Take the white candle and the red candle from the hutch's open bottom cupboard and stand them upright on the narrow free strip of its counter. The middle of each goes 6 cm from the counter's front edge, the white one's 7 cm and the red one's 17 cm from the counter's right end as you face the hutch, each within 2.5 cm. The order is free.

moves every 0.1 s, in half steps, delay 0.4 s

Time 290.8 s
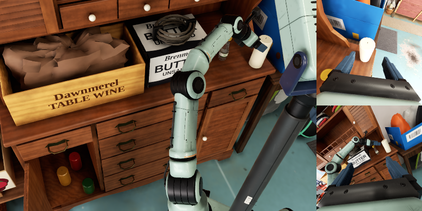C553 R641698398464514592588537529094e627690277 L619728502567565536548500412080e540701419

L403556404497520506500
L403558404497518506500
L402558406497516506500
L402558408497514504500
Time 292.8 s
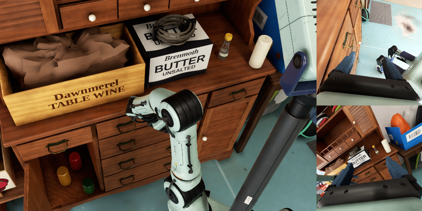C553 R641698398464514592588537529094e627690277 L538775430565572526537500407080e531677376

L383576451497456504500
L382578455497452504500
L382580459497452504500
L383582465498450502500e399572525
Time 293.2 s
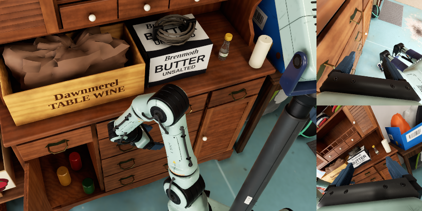C553 R641698398464514592588537529094e627690277 L520787420558573537554501416080e522681383

L382582469500450500500
L381582473500450500500
L383582475502450500500
L383582481502450500500
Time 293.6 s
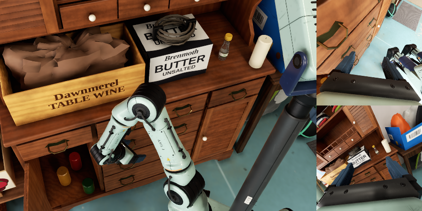C553 R641698398464514592588537529094e627690277 L501800413545574550574500433080e508690390

L385584484504450501500
L386584488504450499500
L390582491506452499500
L400574493506456499500
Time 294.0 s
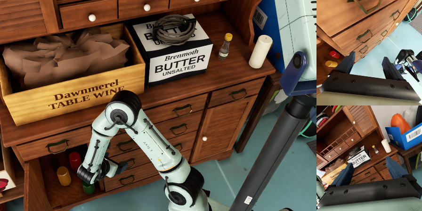C553 R640698398464514592588537529094e627690277 L481813408530574560590500456080e492703393

L411566495506462501500
L427554498506468501500
L441544499504474501500
L463526501
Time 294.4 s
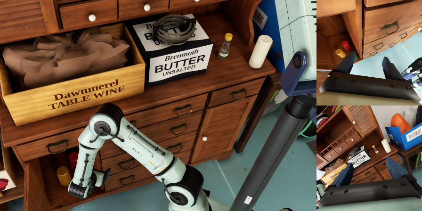C553 R640698398464514592588537529094e627690277 L463827405513572568598500482080e479718391

L481514502502492500500
hold
hold
L500498500
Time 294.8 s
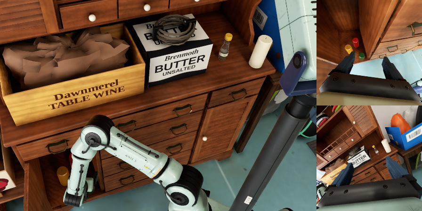C553 R640698398464514592588537529094e627690277 L449838404498570571600500503080e472731388

hold
hold
hold
hold
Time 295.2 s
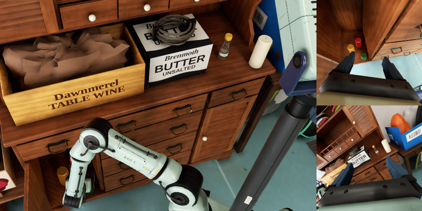C553 R641698398464514592588537529094e627690277 L447839404496569572600500505080e472731388

hold
R500504500 L500502500
R500514500e498512502 L500512500e500510500
R500528502e495528503 L500526500e502526500
R500546502e495546505 L500544500e502544502
R500560502e497556506 L500560500e501560504
R502568502e497560504 L500568500e499570506
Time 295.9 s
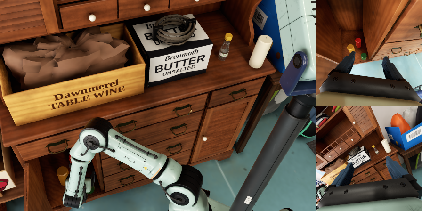C553 R641698398464514592588537529094e627690277 L447839404496569572600500505080e472731388

R502566502e497562504 L500568500e501568506
R500560500e495562503 L500560500e503562507
R500556500e495562503 L500556500e503558507
R500554500e493562505 L500554500e505556507
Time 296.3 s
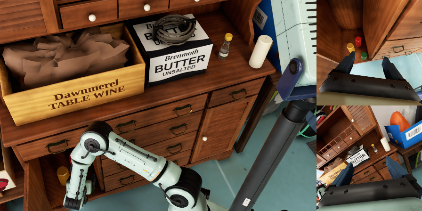C553 R641705398464514592588537529094e626698278 L447846404496569572600500505080e472740388

R500556500e493562505 L500556502e505558507
R500552500e493562505 L502554502e505556507
R500550500e493562505 L502552502e505554507
R500550500e493560505 L502552500e505554507
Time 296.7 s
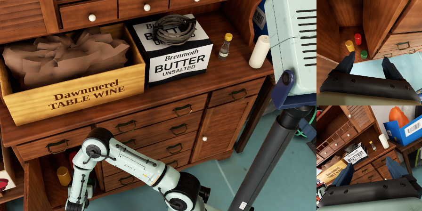C553 R641716398464514592588537529094e625708279 L447856404496569572600500505080e472751389

R500552498e491558502 L500552500e503554507
R498548498e491554502 L500548500e501550504
R498538498e491548502 L498538498e502540502
R498522498 L498524498
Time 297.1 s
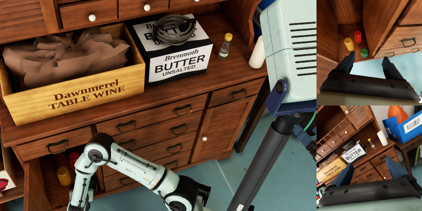C553 R641723398464514592588537529094e624716279 L447864404496569572600500505080e473758390

hold
hold
R500502500
hold
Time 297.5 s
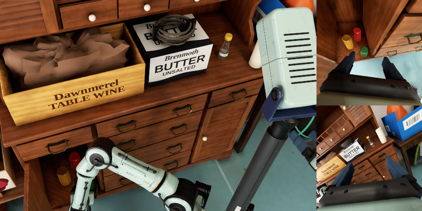C553 R641731398464514592588537529094e623725280 L447872404497569572600500505080e473766391

hold
hold
L500502502
L491512513500498502500
L477530536501498506500e495520503
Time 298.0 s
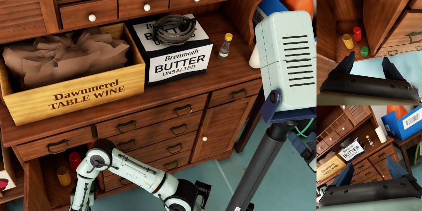C553 R640732398464514592588537529094e623727280 L447873404496569572600500505080e473768391

L458554567500496510500e493536507
L442574601503492515500e489554506
L428588631505484517500e488574510
L423592654507474516500e489586512
L423586666510466512500e493592513
L429576664511458504500e496592509
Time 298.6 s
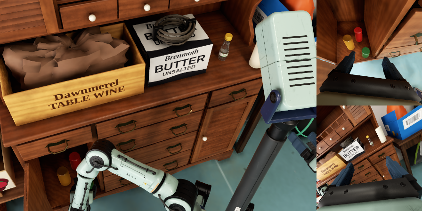C553 R640733398464514592588537529094e623727280 L444877409494569572600503506080e472770391

L436562649513452498500e502588509
L447550626512452490500e505582507
L460538598511456486500e507570507
L470528570509464485500e507556505
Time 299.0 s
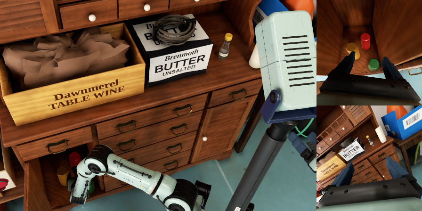C553 R640732398464514592588537529094e623727280 L432892432480566573598511517080e471783393

L481518543506474489500e507534505
Le504520503
hold
L500500502
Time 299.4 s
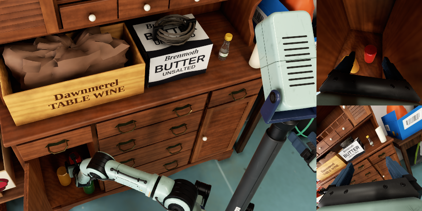C553 R640733398464514592588537529094e623727280 L423901454464562570591506541080e471797394

hold
hold
hold
L500518510502500500495
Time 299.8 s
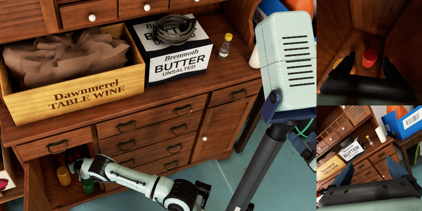C553 R640732398464514592588537529094e623727280 L420903459460562567586500551080e472802394

L498538522504498503500
L496558532
L493564537504498503500
L492562533504498503500
L490554529506498503500
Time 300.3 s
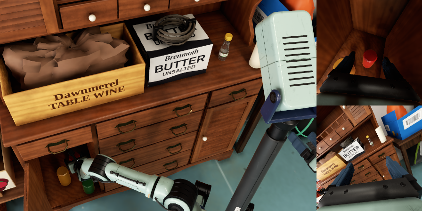C553 R640733398464514592588537529094e623727280 L420903459459562567586500552080e472802395

L490544520
L491534517
L494524511
L495518507
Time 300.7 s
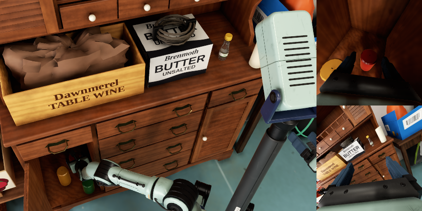C553 R640733398464514592588537529094e623727280 L419914466458559569585500552075e478821397

hold
L497508504502500502500
hold
L498504502
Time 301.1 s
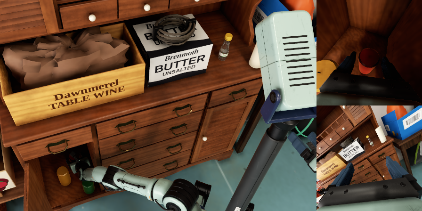C553 R640733398464514592588537529094e623727280 L418919468457558569585500553075e483830397

L498502502
L500502502
hold
hold
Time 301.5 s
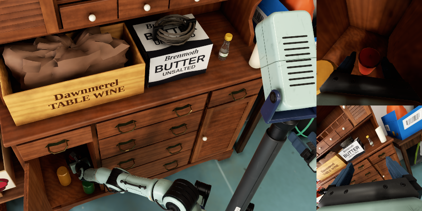C553 R640733398464514592588537529094e623727280 L417921469457557569585500553075e487835397

hold
L500500500500498500460
L500500500500498500460
L498500500500500500460
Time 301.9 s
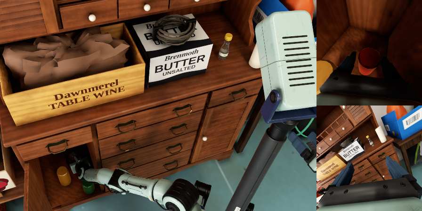C553 R640733398464514592588537529094e623727280 L417921469457557570585500553075e489837397

L500502500500500500490
L500502500500500500490
L500502500500500500490
hold
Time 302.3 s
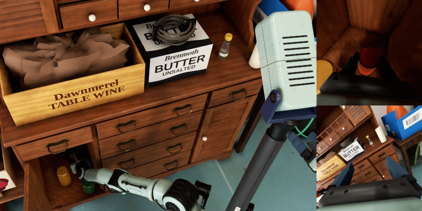C553 R640733398464514592588537529094e623727280 L417921469456557569585500553059e488837397

hold
hold
hold
hold
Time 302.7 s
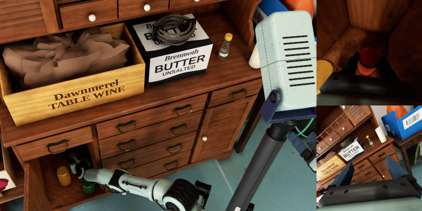C553 R641733398464514592588537529094e623727280 L417921469456557569585500553059e489837397

hold
L500500500
L500496500
L500490500500502500500
L502482500500506500500
L504468501500516500500
L506456499502526502500
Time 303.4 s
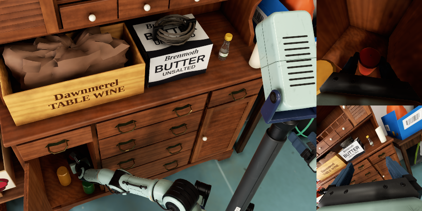C553 R641733398464514592588537529094e623727280 L417921469457557569585500553059e489838397

L509448494502536502500
L514444489502542500500
L520442481500548500500
L524440472500550500500
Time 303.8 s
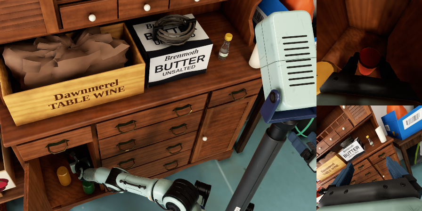C553 R640733398464514592588537529094e623727280 L418920469459557571586500551059e485832397

L528434461500552500500
L531424447500552500500
L536412430502548498500
L540402412502540498500
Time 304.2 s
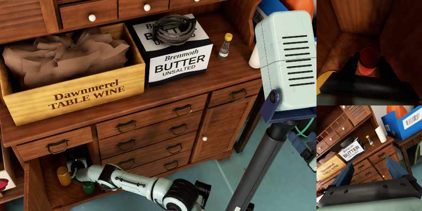C553 R640733398464514592588537529094e623727280 L420910467477557579596500527059e477821395

L542398398502530498500
L545396395500520500500
L547400393500514500500
L551402394500512500500
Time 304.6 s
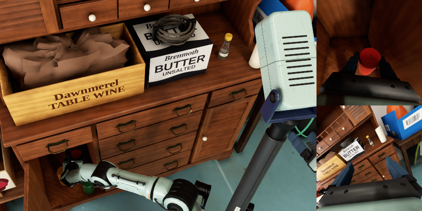C553 R640733398464514592588537529094e623727280 L425900460497557582600501503059e473811393

L556404393500512500500
L561404394498514500500
L567408397498518500500
L570412404498522500500
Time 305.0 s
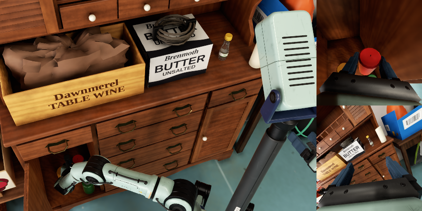C553 R640733398464514592588537529094e623727280 L432882441509557582599500489059e468783385

L568422413498526500500
L564430425498526500500
L554444441498524500500
L543458455498520500500
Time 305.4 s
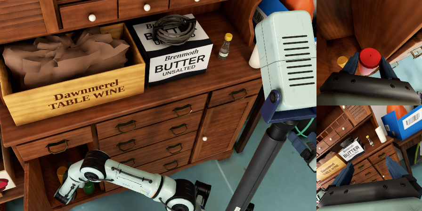C553 R640733398464514592588537529094e623727280 L441868426514558580598500483059e469769381

L528474473500514500500
L515488487500508500500
hold
L500498500
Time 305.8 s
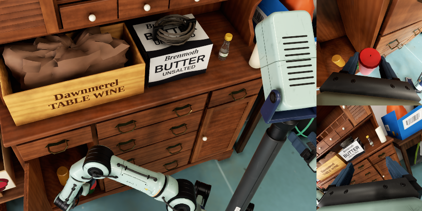C553 R640733398464514592588537529094e623727280 L452856412526559577595500468059e474756378

hold
hold
hold
hold
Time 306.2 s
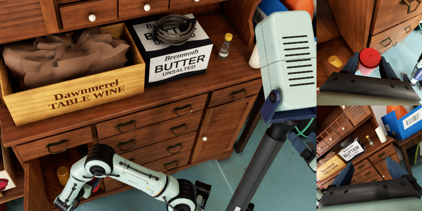C553 R640733398464514592588537529094e623727280 L455854410529559575593500463059e475755378

R500494500 L500492500
R500480498e496484501 L500478498e504484511
R500462498e496466501 L500460498e505468515
R500442498e496450501 L498442498e505450517
R500430498e498442500 L498430500e506440511
R500432498e500440498 L500432500e505438507
R500438498e501438496 L500436500e501440504
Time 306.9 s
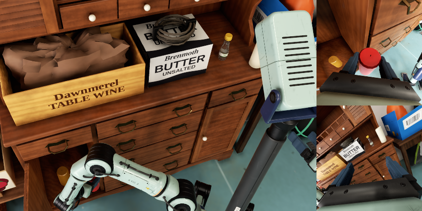C553 R640732398464514592588537529094e622726280 L455853410529559575593500463059e475754378

R500442500e503436496 L502442500e499444504
R500444500e505436497 L500444500e498444502
R500446502e507436497 L502446500e498446502
R502448502e507438497 L502446500e498446502
